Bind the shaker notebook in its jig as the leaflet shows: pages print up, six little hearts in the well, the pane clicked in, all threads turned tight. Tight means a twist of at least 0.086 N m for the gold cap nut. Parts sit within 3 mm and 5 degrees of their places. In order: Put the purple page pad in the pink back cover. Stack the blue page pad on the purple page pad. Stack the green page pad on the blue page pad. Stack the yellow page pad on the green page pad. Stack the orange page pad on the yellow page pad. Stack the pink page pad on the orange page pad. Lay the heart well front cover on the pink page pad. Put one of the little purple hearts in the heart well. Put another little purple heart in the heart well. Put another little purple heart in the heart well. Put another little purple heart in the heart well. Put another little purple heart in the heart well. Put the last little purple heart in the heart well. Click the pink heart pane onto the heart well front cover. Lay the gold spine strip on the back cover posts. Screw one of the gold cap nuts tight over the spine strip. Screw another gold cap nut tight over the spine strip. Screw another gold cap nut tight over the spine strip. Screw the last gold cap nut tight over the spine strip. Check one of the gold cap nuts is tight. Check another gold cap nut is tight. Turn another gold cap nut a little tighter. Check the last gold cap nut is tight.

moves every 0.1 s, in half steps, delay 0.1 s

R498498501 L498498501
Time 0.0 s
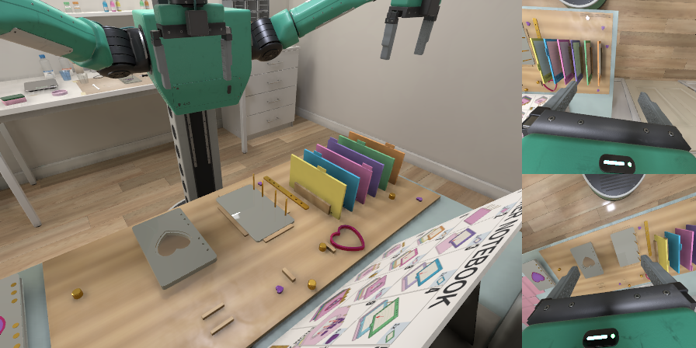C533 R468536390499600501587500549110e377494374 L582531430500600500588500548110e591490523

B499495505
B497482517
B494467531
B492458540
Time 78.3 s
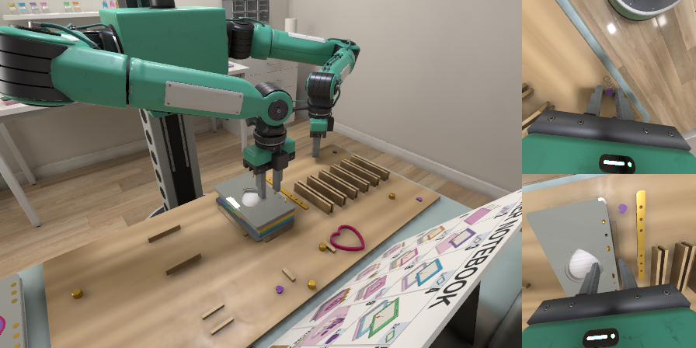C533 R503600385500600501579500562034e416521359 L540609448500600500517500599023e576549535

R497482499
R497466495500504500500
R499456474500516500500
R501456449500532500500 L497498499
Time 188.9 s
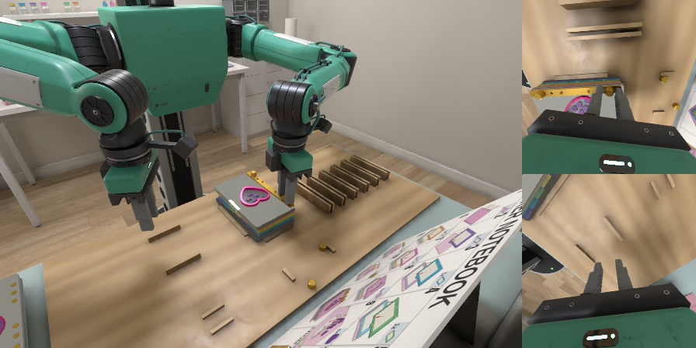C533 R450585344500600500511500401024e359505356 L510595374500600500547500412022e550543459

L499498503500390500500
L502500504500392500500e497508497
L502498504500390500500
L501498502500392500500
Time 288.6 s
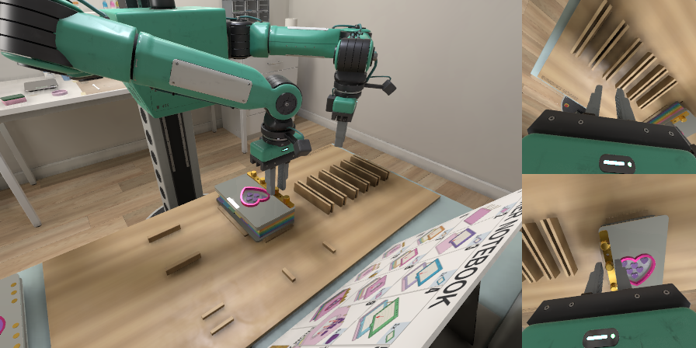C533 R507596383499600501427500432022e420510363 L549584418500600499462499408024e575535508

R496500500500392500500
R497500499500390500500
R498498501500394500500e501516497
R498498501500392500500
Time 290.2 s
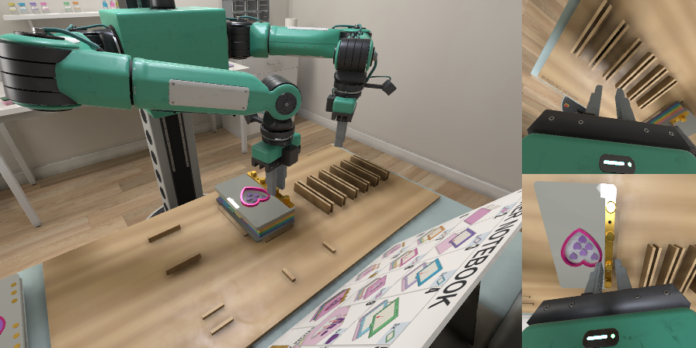C533 R507596383500600501558499582022e417523359 L549584418500600499461499408024e575535508

R496500500498460501500
hold
R498498501500500500500
R498498501500502500478
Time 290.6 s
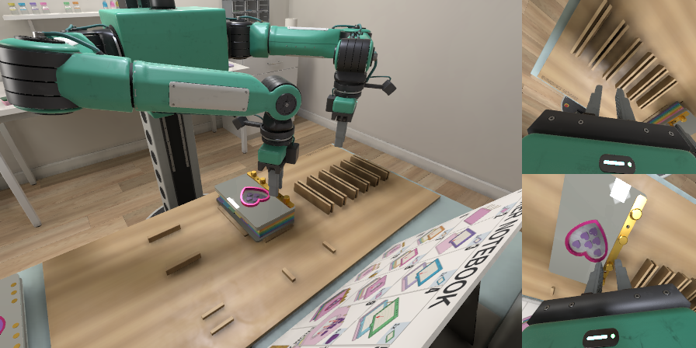C533 R507596383500600500533500594022e417524359 L549584418500600499462499408024e575535508

hold
R498498501500500500500
hold
R498498501500508500500
R498498501500546500500e503492503
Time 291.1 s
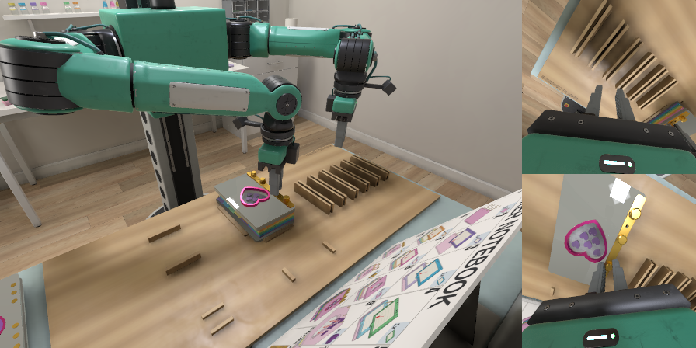C533 R507596383500600501533500594013e418524359 L549584418500600499462499408024e575535508

R498498501500588500500
R498498501500606500500
R498498501499608498500
R498498501499608498500
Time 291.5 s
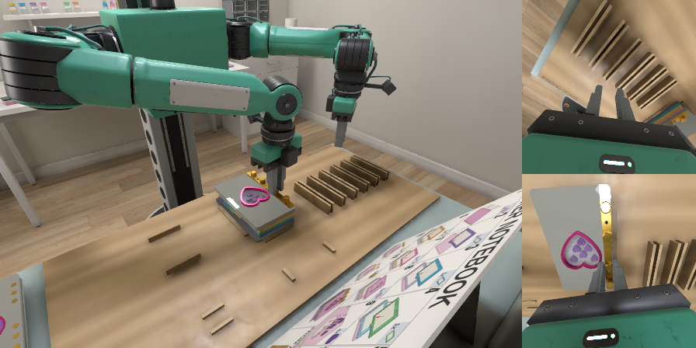C533 R507596383499600501578500562013e418522360 L549584418500600499462499408024e575535508

R498498501500608500500e503492503
R498498501500608500500
R498498501499608498500
R498496501499610498500e506490504
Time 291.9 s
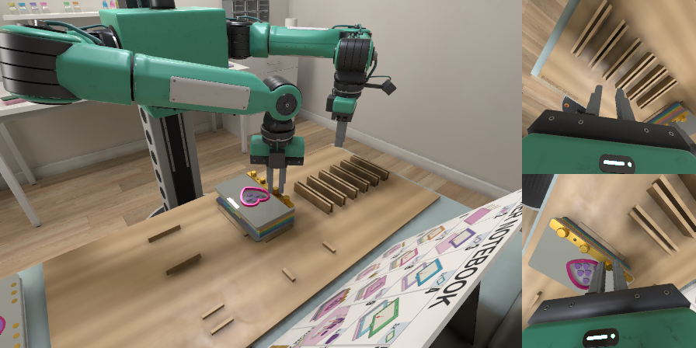C533 R507596383499600501599501484013e418520360 L549584418500600499462499408024e575535508

R498496501500608500500
R498496501499608498500e504486505
R498496501499610498500
R498496501500608500500
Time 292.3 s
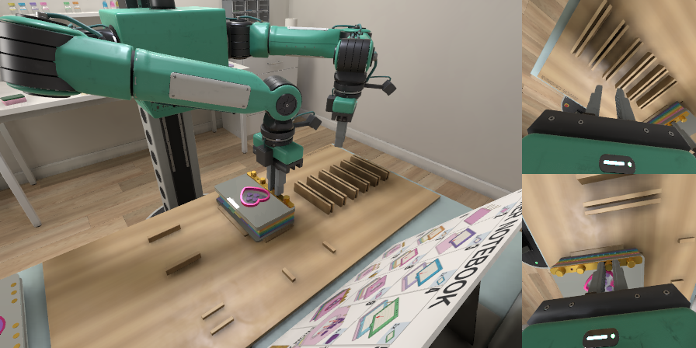C533 R507596383499600501563501422013e419517361 L549584418500600499461499408024e575535508

R498496501500606500500
R498496501499608498500e507486506
R498496501499610498500
R498496501500610500500e508482507
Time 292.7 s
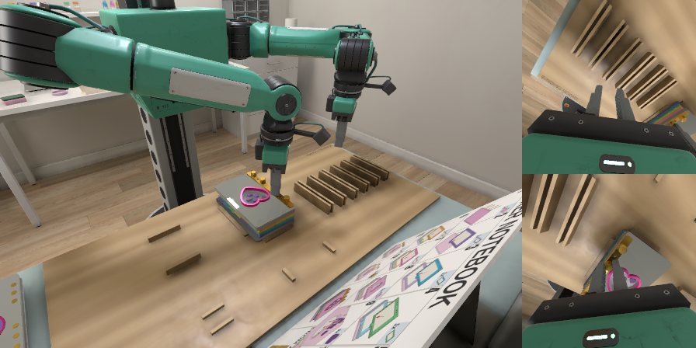C533 R507596383500600501474501403013e419514361 L549584418500600499461499408024e575535508

R498496501500608500500
R500496500500608500500
R500496500500608500500
R498496501499608498500e510478511
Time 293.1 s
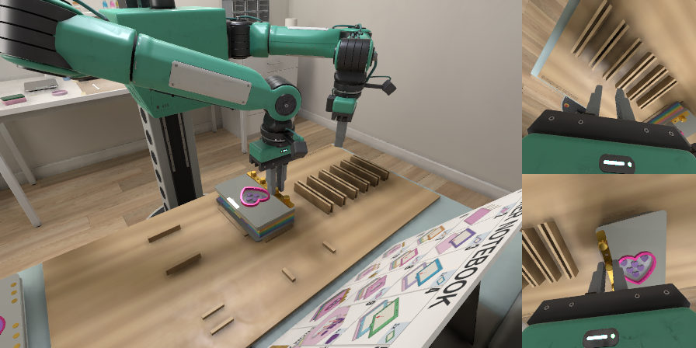C533 R507596383499600501411500455013e420510363 L549584418500600499462499408024e575535508

R498496501499610498500
R498496501500610500500
R498496501500600500500
R498496501500562500500
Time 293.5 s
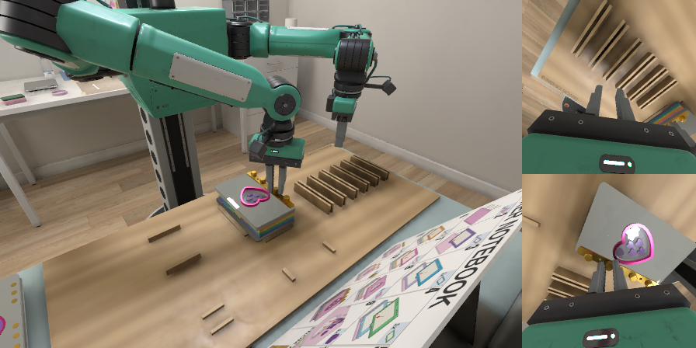C533 R507597383500600501407500536013e422505365 L549584418500600499462499408024e575535508

R498496501500520500500
hold
hold
R498496501500500500510
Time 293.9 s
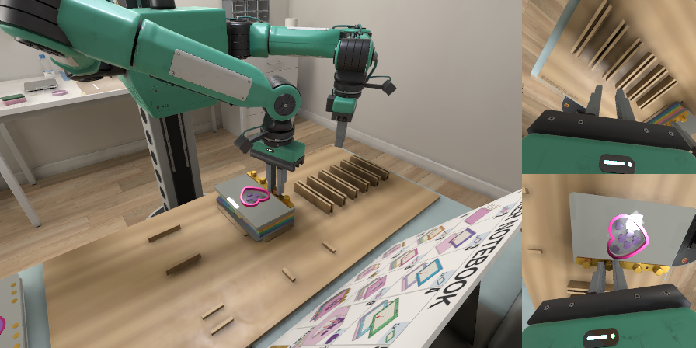C533 R507597383500600501420499560013e422504366 L549584418500600499461499408024e575535508

R498496501500500500509
hold
R497498499
R497498499500476500500
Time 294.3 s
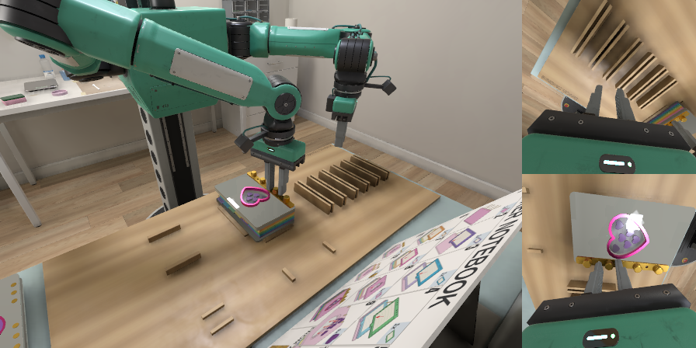C533 R507596383500600501420499560022e422504366 L549584418500600499462499408024e575535508

R498498501500432500500
R496500502500402500500
R496500500500392500500
R497498499500390500500e497520493
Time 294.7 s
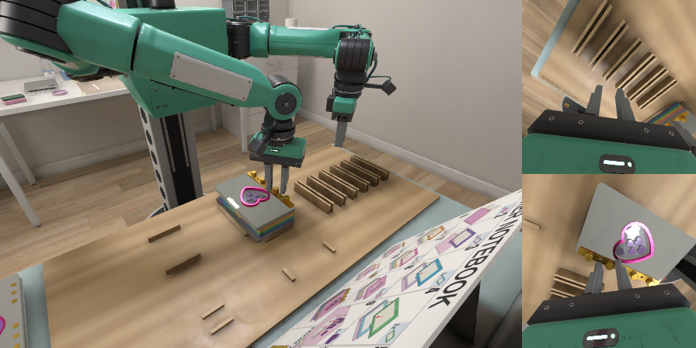C533 R507596383500600501402499519022e421507364 L549584418500600499462499408024e575535508

R498498501500390500500
R498498501500392500500
R496500502500392500500
R496500500499392498500
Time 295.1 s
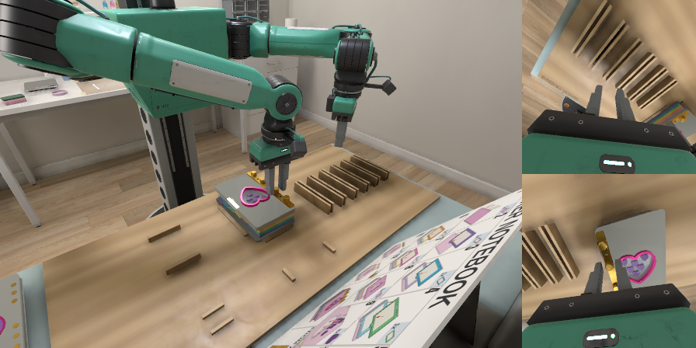C533 R507596383499600501420500440022e420511363 L549584418500600499462499408024e575535508

R498498501499392498500
R498498501500390500500e501516497
R498498501500392500500
R498498501500392500500
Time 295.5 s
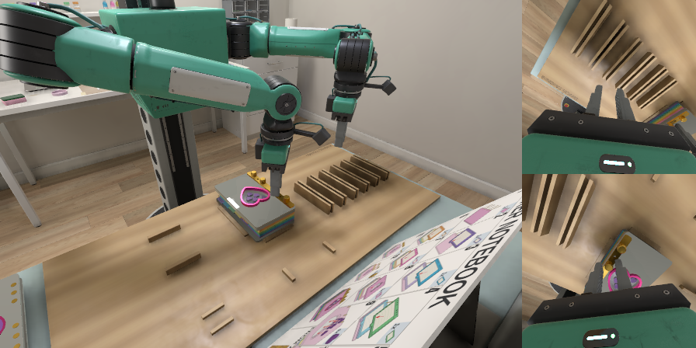C533 R507596383500600501492501400022e419515361 L549584418500600499461499408024e575535508

R496498500500392500500
R496498500500392500500
R498500501500392500500e502510499
R499500503500390500500
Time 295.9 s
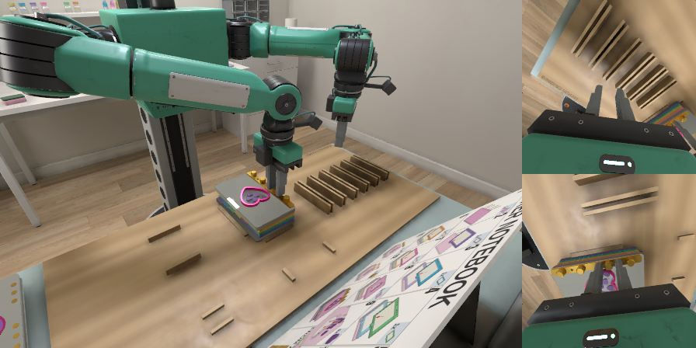C533 R507596383500600501568501426022e418519360 L549584418500600499462499408024e575535508

R498498501500392500500
R497498499500394500500
R498498501500392500500
R498498501500392500500
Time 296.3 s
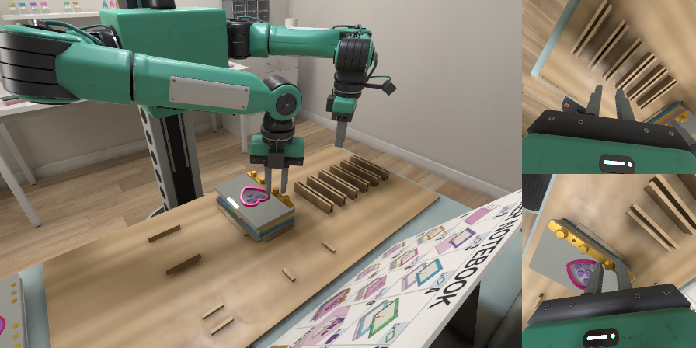C533 R507596383500600501600500501022e418521360 L549584418500600499462499408024e575535508

R496498502500392500500e502510499
R496498502500390500500
R498498501500390500500
R497500499500416500500
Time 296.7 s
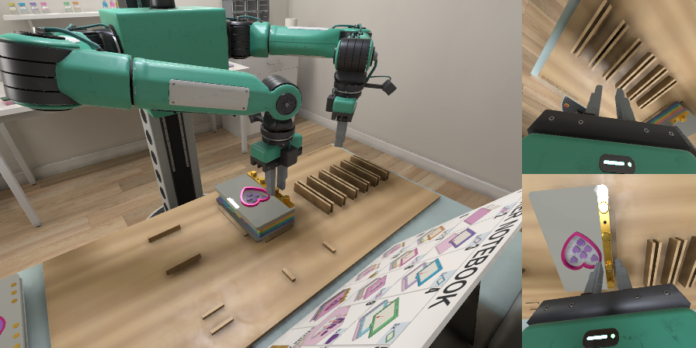C533 R507596383500600501566499575022e418523359 L549584418500600499462499408024e575535508

R497500499500462500500
hold
hold
R498498501499500498478
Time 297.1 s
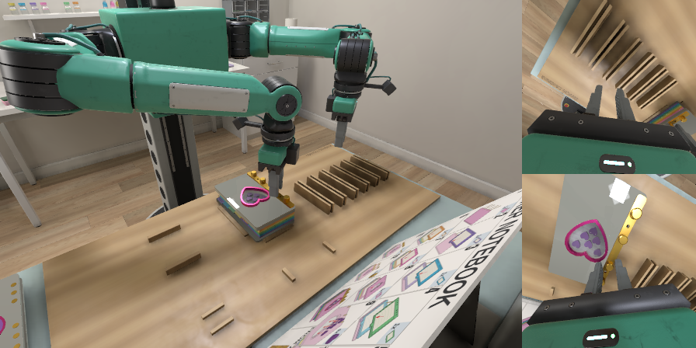C533 R507596383500600501533499594022e417524359 L549584418500600499461499408024e575535508

hold
hold
hold
R498498501500508500500
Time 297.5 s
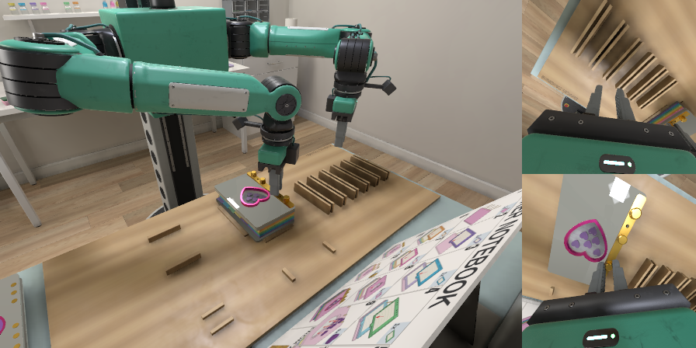C533 R507596383500600501533499594014e417524359 L549584418500600499462499408024e575535508

R498498501500548500500e506492504
R498498501500588500500
R498498501500606500500
R498498501500608500500
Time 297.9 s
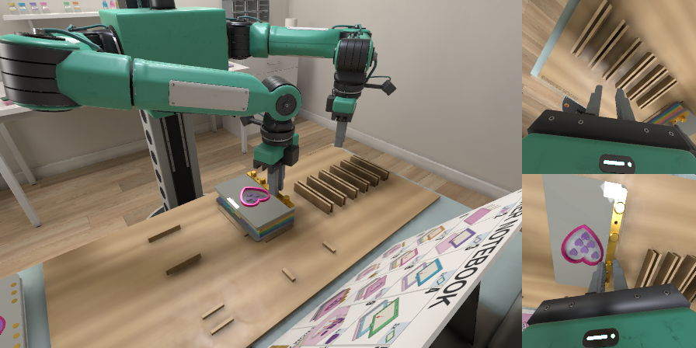C533 R507596383500600501564499577014e418523359 L549584418500600499461499408024e575535508

R498498501500608500500
R498498501500610500500e506490504
R498498501500608500500
R498498501500608500500
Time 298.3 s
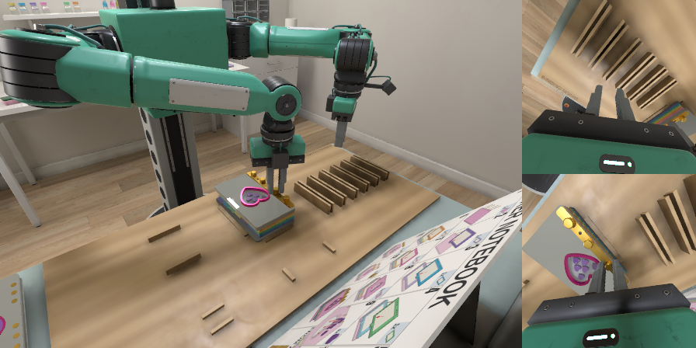C533 R507596383500600501600500504014e418521360 L549584418500600499462499408024e575535508

R498498501500610500500
R498498501500608500500e504486505
R498496501500608500500
R498496501500608500500
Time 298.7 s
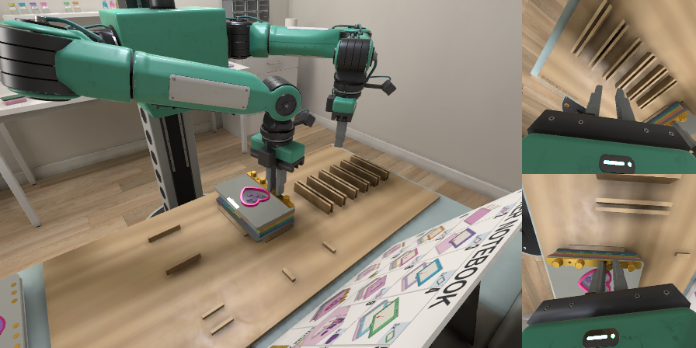C533 R507596383500600501570501429014e418518360 L549584418500600499461499408024e575535508

R500496500499610498500
R500496500499608498500
R500496500499608498500e507486506
R500496500499610498500
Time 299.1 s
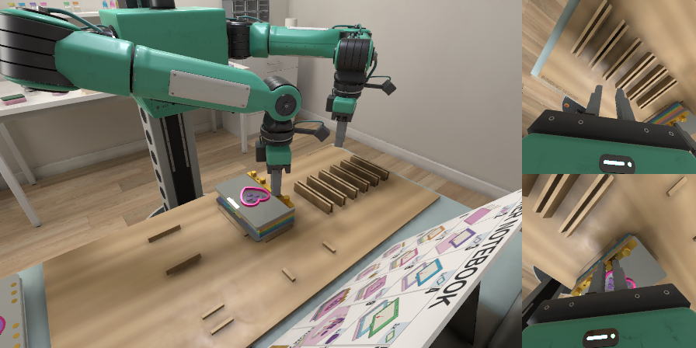C533 R507597383499600501495501400014e419516361 L549584418500600499461499408024e575535508

R500496500500610500500
R500496500500608500500e509480509
R500496500499610498500
R499496498497608499500
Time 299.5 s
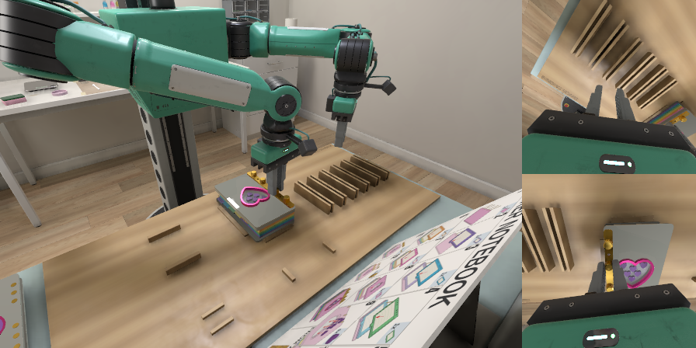C533 R507597383499600501422500437014e420512362 L549584418500600499461499408024e575535508

R499496498500608500500
R499496498500608500500
R499496498500608500500
R499496498500602500500e510478513
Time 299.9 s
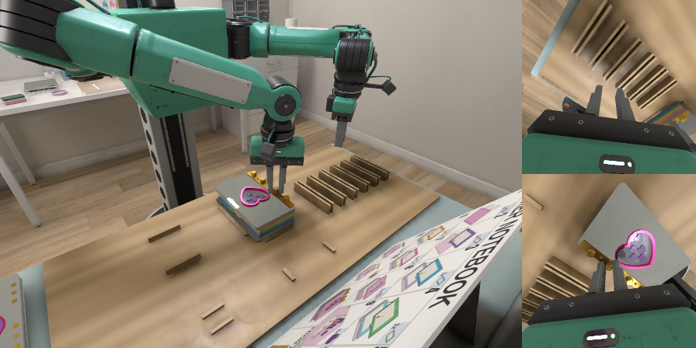C533 R507597383500600501401499515014e421508364 L549584418500600499462499408024e575535508

R497496499498562501500
hold
hold
R497496499499500498500
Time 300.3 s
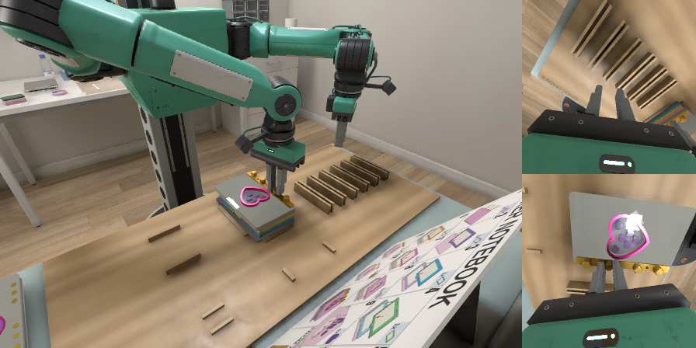C533 R507597383499600501420499560014e422504366 L549584418500600499462499408024e575535508

hold
hold
R497496499500500500510
R497496499500500500508
hold
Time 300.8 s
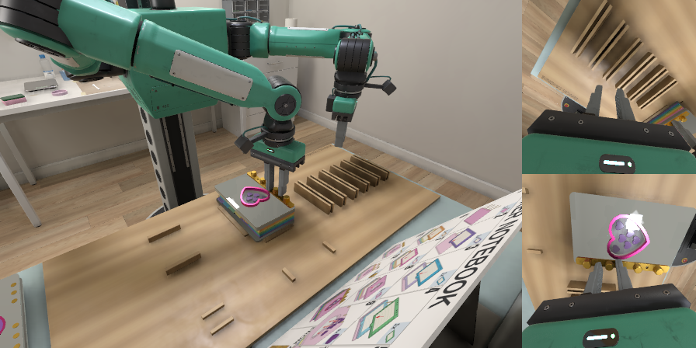C533 R507597383500600501420499560024e422504366 L549584418500600499462499408024e575535508

R498498501
R498498501500492500500
R498498501500454500500
R496498502500414500500
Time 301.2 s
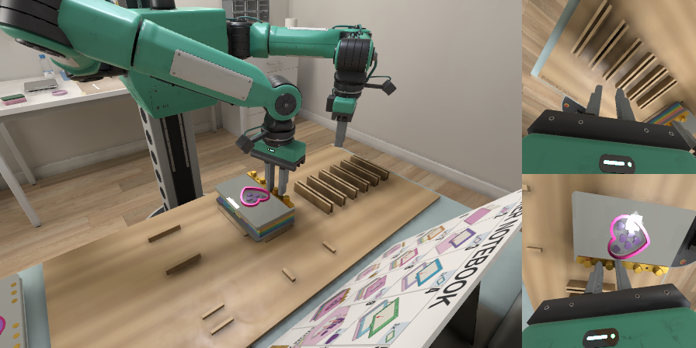C533 R507596383499600501418499558022e422504366 L549584418500600499461499408024e575535508

R496500502500394500500
R498500501499390498500
R497500499499392498500
R496498500500392500500
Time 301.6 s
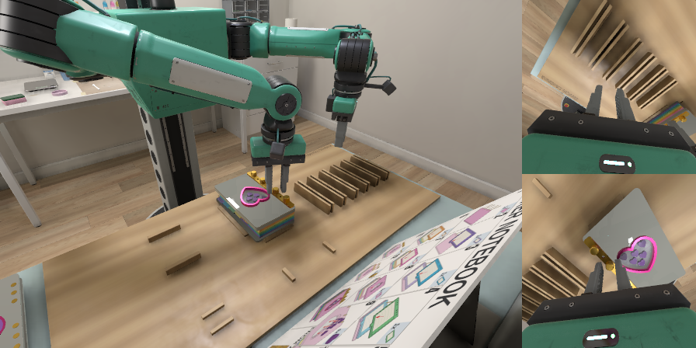C533 R507596383500600501403500477022e421509363 L549584418500600499462499408024e575535508

R496498502500392500500e500516496
R498500501500392500500
R498498501500392500500
R498498501500390500500
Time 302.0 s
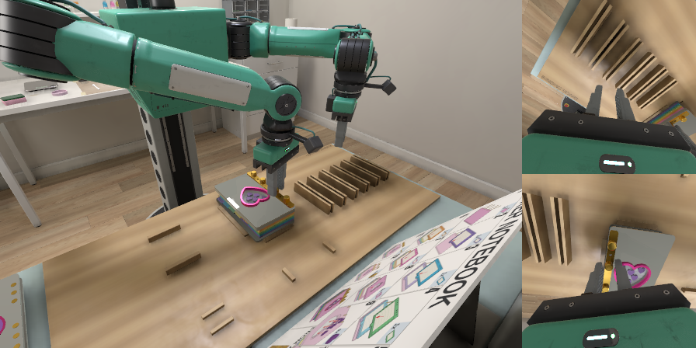C533 R507596383500600501451501413022e420513362 L549584418500600499462499408024e575535508

R498498501500392500500
R498498501500394500500
R498498501499392498500
R496500500500392500500e499510498
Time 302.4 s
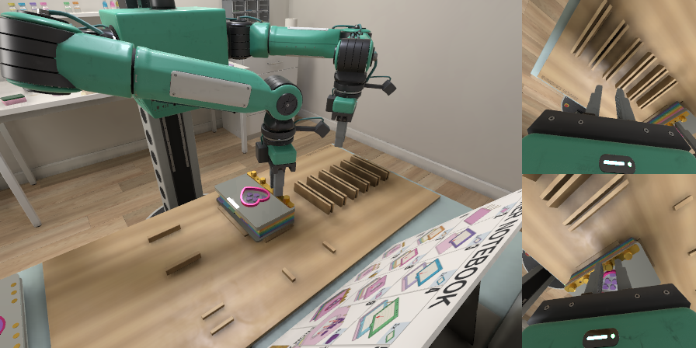C533 R507596383500600501532501405022e419517361 L549584418500600499462499408024e575535508

R496498500500392500500
R498498501500390500500
R498498501500390500500
R498500501500398500500
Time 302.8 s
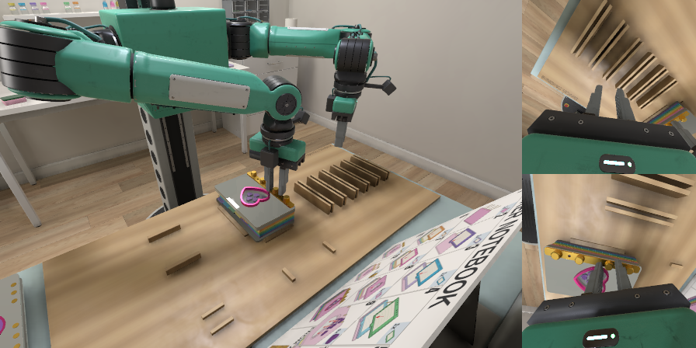C533 R507596383500600501592500460022e418519360 L549584418500600499462499408024e575535508

R498498501500438500500
R498498501500480500500
hold
R496498502500500500500
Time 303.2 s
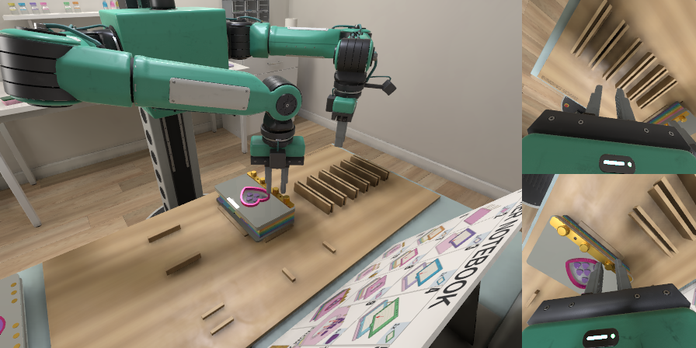C533 R507596383500600501600500498022e418521360 L549584418500600499462499408024e575535508

R496498502500500500478
hold
hold
hold
R498498501500524500500
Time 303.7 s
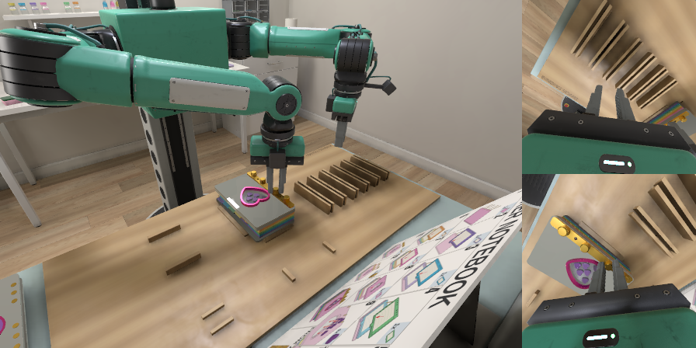C533 R507596383500600501600500498013e418521360 L549584418500600499462499408024e575535508

R498498501500570500500e506492504
R498498501500598500500
R498498501500608500500
R498498501500610500500
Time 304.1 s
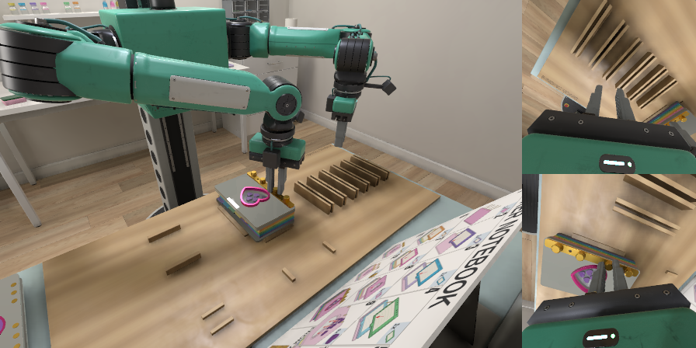C533 R507596383500600501589501454013e418520360 L549584418500600499461499408024e575535508

R498498501500608500500e504486505
R498498501500608500500
R498498501500610500500
R498498501499608498500
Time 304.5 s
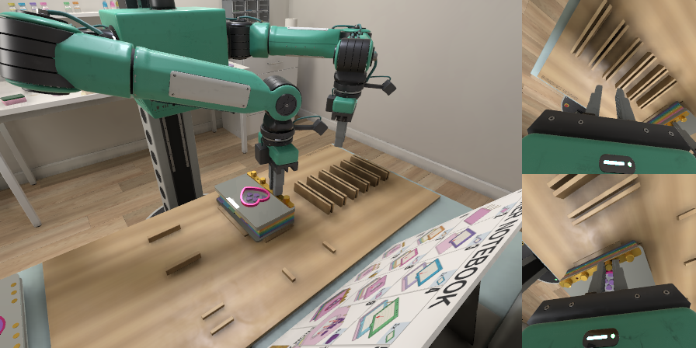C533 R507596383499600501525501403013e419517361 L549584418500600499461499408024e575535508

R498498501499610498500
R497498499500610500500e508482507
R498498501500610500500
R498498501500608500500
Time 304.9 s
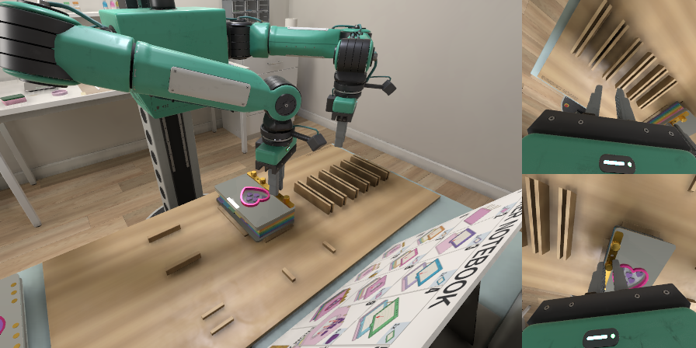C533 R507596383500600501445501416014e419513362 L549584418500600499462499408024e575535508

R496498502500610500500
R498496501500610500500
R498496501500610500500e510478511
R498496501500610500500
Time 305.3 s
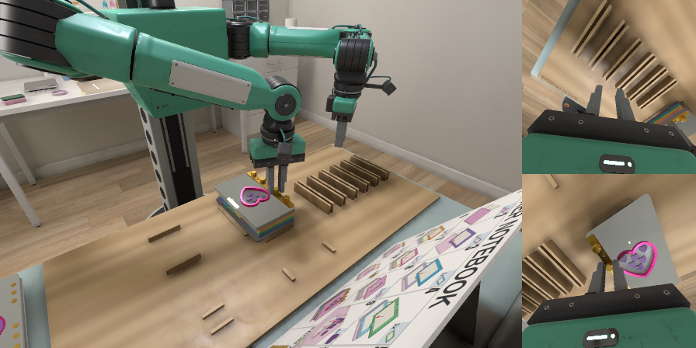C533 R507596383500600501401500484014e420510363 L549584418500600499461499408024e575535508

R498496501500608500500
R498496501500584500500
R498496501499542498500
hold
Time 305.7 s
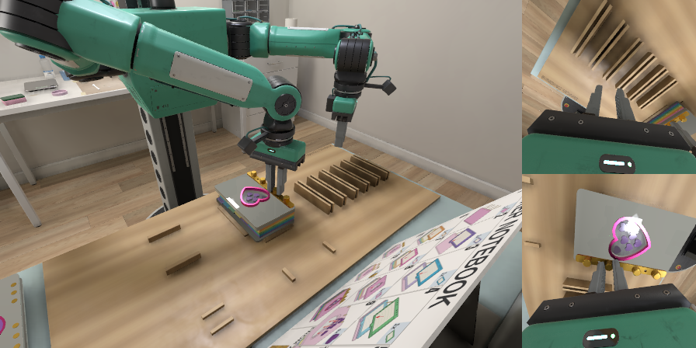C533 R507596383499600501414499551014e422505365 L549584418500600499462499408024e575535508

hold
hold
hold
R498498501500500500510
R498498501500500500509
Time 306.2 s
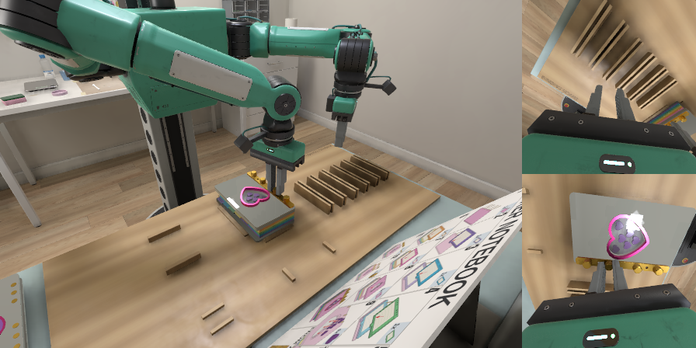C533 R507596383500600500420500560013e422504365 L549584418500600499462499408024e575535508

R498498501
hold
R498498501500476500500
R496498502500430500500
R496500500500402500500
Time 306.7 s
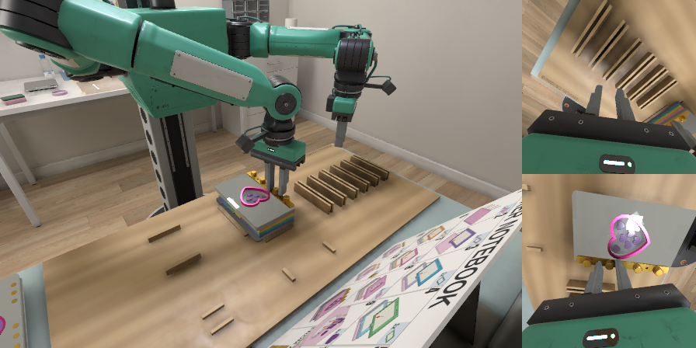C533 R507596383500600500416499554022e422505365 L549584418500600499462499408024e575535508

R497500499500392500500
R498498501500392500500
R498498501500392500500
R498498501500392500500e497518495
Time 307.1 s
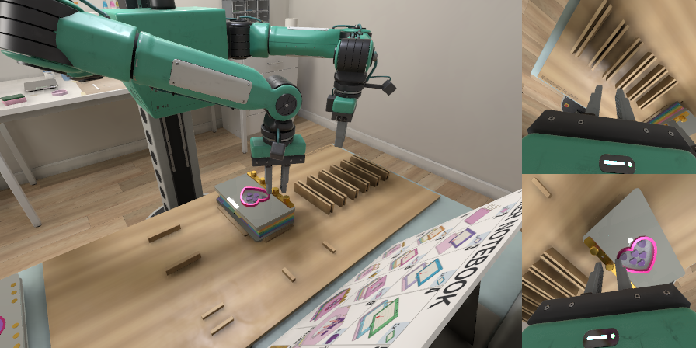C533 R507596383499600501403500477022e420510363 L549584418500600499462499408024e575535508

R497500499500392500500
R496498502500394500500
R496498502500392500500
R498498501500416500500
